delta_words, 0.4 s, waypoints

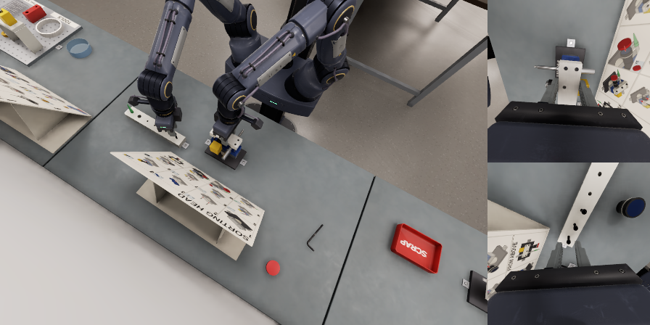R -193 709 418, 0 100 0, 1 0 100, 24. L 7 664 372, 1 100 0, -51 0 -86, 40. Base. Camera 1648, 8 92 39, 100 -9 0

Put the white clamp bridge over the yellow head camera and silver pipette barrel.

R right 0 L down 5 near 1 tipaway 0 close 40 B500500500
